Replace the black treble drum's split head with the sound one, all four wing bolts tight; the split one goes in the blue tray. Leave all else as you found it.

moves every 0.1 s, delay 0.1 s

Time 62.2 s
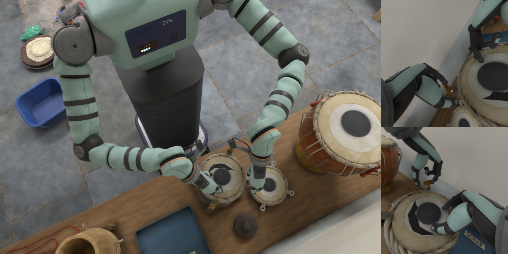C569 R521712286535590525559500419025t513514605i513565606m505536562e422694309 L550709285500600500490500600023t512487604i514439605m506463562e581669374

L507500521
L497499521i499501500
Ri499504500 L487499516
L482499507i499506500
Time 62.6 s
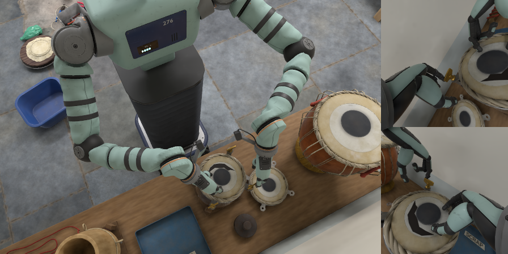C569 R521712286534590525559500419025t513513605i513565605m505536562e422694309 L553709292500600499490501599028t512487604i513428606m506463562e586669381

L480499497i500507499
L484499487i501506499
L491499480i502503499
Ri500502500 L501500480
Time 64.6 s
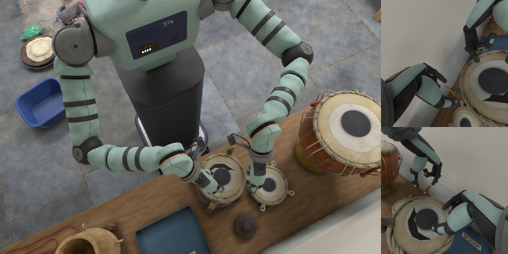C569 R521705286534591525559500419025t513514605i513566606m505536562e423691307 L548703285500600500490500599025t512487604i513434605m506463562e582666374

hold
hold
R494498503503500497500t500507500i500495500 L502498501499501504500t501495500i500505500
R487498505506499493500 L506498502499501509500
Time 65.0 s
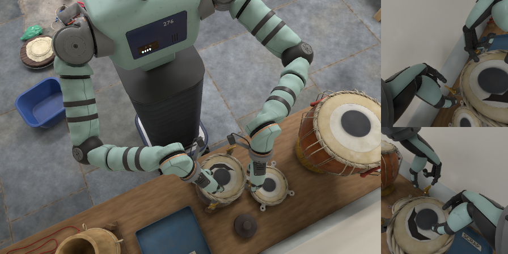C569 R521705286535590525559500419025t513514605i513566606m505536562e423691307 L547703286499600499490500600025t512487604i513434605m506463562e582666374

R478498507509499488500i500495500 L511498503498501516500t500495500i500505500
R469497510513500483500t500506499i500495499 L515498502495500523500t500499500i500501500
R462497512515502478500t502517495i502483495m500500498 L519499502493498530500t500488497i501513497m500500499
R459500514515506476500t500499500i500499500m500501500 L520501503493496534500t500499500i500502500m499500500
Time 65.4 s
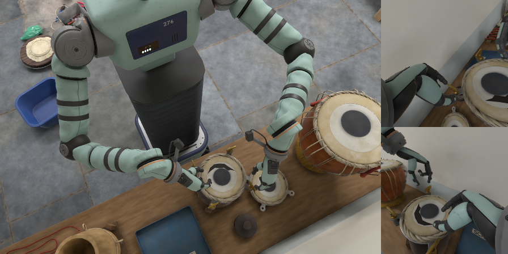C569 R510704290553576539559501419013t513522604i513558605m505536562e410697311 L552702286470595495490503599018t513482604i513440605m506463562e585670380

R464506514514510476500m500500501e462535553 L518506503492493535500t501490498i501510498
R472512513512514478500m500500501 L513510503491490534500t500503501i499495501m500500501
R485517511509514483500 L507515502492487533500t500503501i499496501
R497519508507512487500 L501518501493486530500
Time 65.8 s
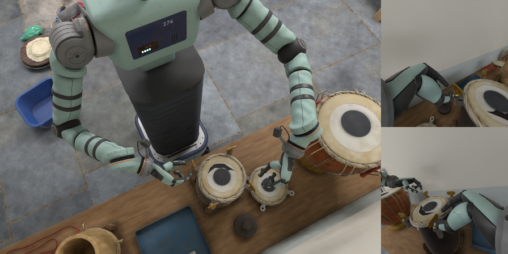C569 R498706295578548540546499411014t513521604i513558605m505537563e393711333 L558704286432571481479506597007t513475603i514447604m505463562e586682391

R505516506504509492500 L497518500495486524500
R509511506502506497500 L494516499496488519500
R510506505 L490512497497492512500
R508502504 L488507496499496506500
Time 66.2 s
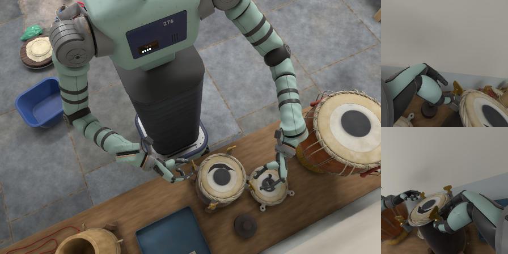C569 R500713298589535531533501406015t513520605i513559605m505537562e396719348 L556712285417537459457501590014t513479604i513442606m505463563e579697397

R505500503 L488503496
R503499502 L489501496
L492500497
R500499501 L496499499
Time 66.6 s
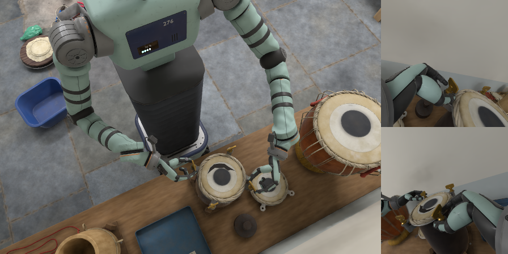C569 R502714298588535531533501406015t513520605i513559605m505537562e399720349 L552714283416534457455500589014t513479605i513442606m505463563e576699396

R500499501500500499500
hold
L499498501
hold
Rt500504500i499498500 Lt500496500i500504500
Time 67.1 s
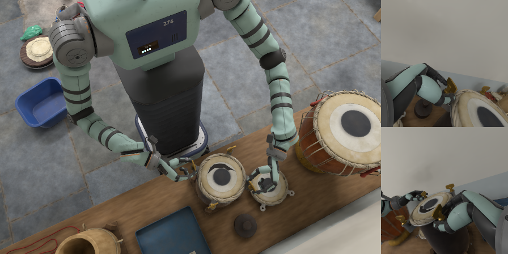C569 R503714298589534531533500406015t513520605i513559605m505537562e399720349 L551713283416534457455500589014t513479605i513442606m505463563e575699396

R500498501500497500500t500506500i499495500 L499499501500501500500t500494500i500506500
R500498501500495500500t500506500i500495500 L499499501500502500500i500506500
R499499500t500505500i500495500 L499498500500502500500t500495500i501506500
Rt500505500i501495500 Lt500496500i501506500
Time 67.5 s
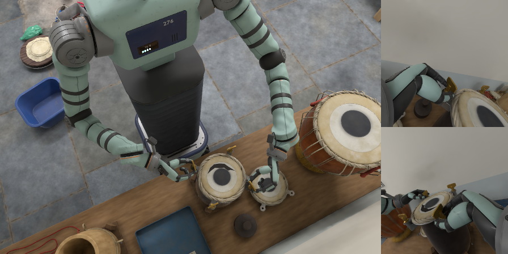C569 R503714299587534535537501407009t513525605i513555605m505537562e398719347 L551714283416534459456500590007t513475605i513447606m505463563e575700395

Rt500505500i501495500 Lt500495500i501506500
Rt500505500i501494500 Lt500497500i501507500
Rt500506500i500499500 Lt500496499i500505498m500500499
Rt500504498i500495498 Lt501492497i501509496m500500497
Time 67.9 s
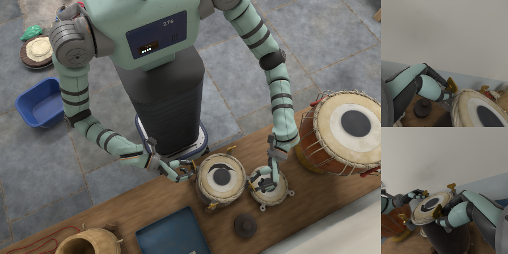C569 R503714298587534535537500407003t512529605i513551606m505537562e397719346 L551714283415534460457500590003t513472605i513450607m505463563e575699395

Rt501508497i501491497m500500498 Lt501491497i501509496
Rt501506497m500500497 Lt501494498i501506498m500500497
R499497501t501504498i501495498 Lt501496499i501504499m500500497
R499496501t501503499m500500497 L500496502
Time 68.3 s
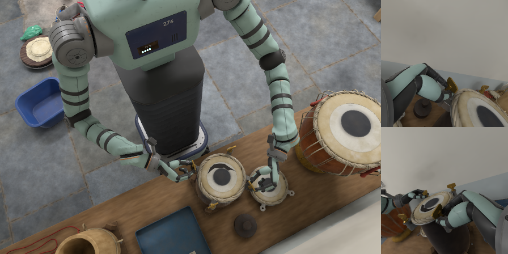C569 R503714298587534535537501407001t512530604i513550606m505537560e397719346 L551714282415534460457500590002t513472605i513452606m505463559e575699395

R499495501 L499494502m500500498
R499495501t500504499m500500498 L499494501
R500496501
hold
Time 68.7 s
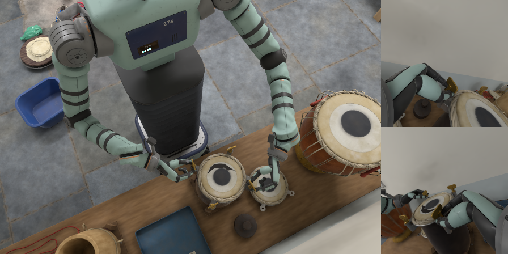C569 R502712298587534535537500407002t513529604i513550605m505537558e397719346 L551712283415534459457500590002t513472605i514451606m505463557e576699395

hold
hold
R499498501 L499497501
R499496501 L499495501
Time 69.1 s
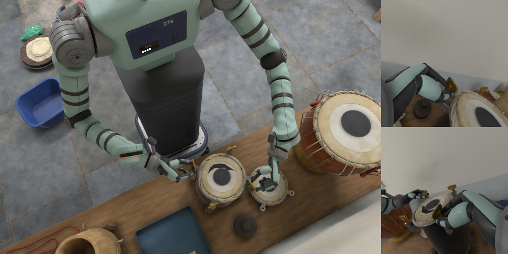C569 R503712298587534535537500407002t512529604i513550605m505537558e398719346 L551712283415534460457500590002t513472605i514451606m505463557e576699395

R499493501 L500492502
R498490500499499501500 L501489502500500499500
R494488499497499503500 L507487504501501495500
R488488496495498506500 L514488509502502491500
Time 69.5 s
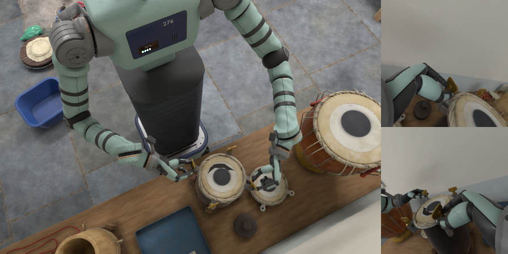C569 R502710298587535535538500407002t512529604i513550605m505537557e397718344 L551709283416535459457500590002t513472605i514451606m505463557e577697395

R480492493492497511500 L522493515503504484500
R474498491488496516500 L526499521504506477500
R473509490484494521500t501506498m500500499e479479480 L525510528505507472500
R475521491481492525500t501507498i501494499e484481483 L520521533506508469500t501494498i501506498
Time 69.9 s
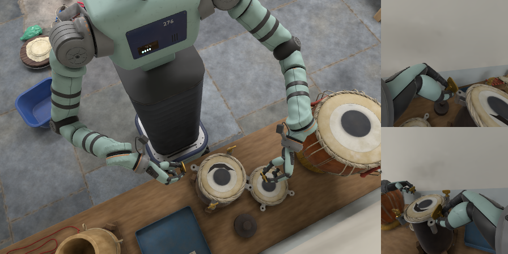C569 R492709294575557532543494410002t512529604i513550605m505537557e390712337 L562709291427561467464507593002t513472605i514451606m505463557e585689399

R482533494479491526500t501508498m500500498 L512530538506508468500t501493498i501507497m500500499
R489542497479490526500i501492498m500500498 L505536540506508469500i501508497m500500498
R494547500479490526500t501508498m500500498 L501541539507509469500t501492497i501508497m500500498
R497551501478490526500i501491497m500500498 L500544537507509468500m500500498
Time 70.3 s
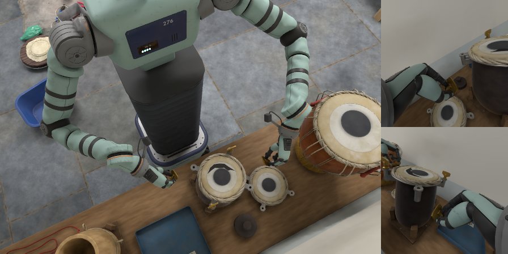C569 R484727291542589517559487420001t513530604i513550606m505537555e385707332 L568725308462591481481512597002t513472604i514452605m505463556e591685410

R499551501478490526500 L499546534506509469500m500499498
R500551502478489526500 L498549530505510470500t501492498
R500551503478489525500t501509497m500501499 L498552527504510470500
R500550504479489524500 L497553524504509470500
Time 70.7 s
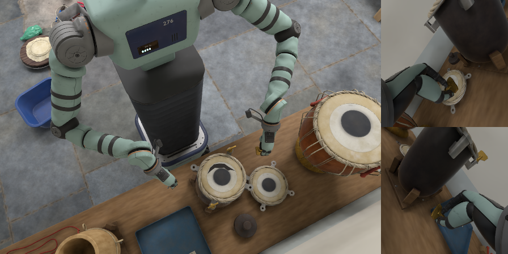C569 R483748290508599492574489434001t513530604i513549605m505537554e392710333 L570744321501600491498509600002t513472604i514452605m506462554e588691418

R500545504482490521500 L497550521503508473500
R500539503485492516500 L497546518502507477500e479525506
R500532502489495511500 L498538513501505483500
R500525502493497507500 L499530508501503489500
